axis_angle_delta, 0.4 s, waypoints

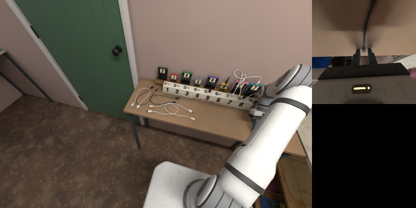R 504 -281 20, -58 -10 -81, 17 -98 0, 23. Base. Camera -4 173 705, 59 19 -78, 30 -95 0

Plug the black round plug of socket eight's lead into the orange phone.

position: 0.0 0.0 0.0; gripper: 0.8
base: 0.0 0.0 0.0
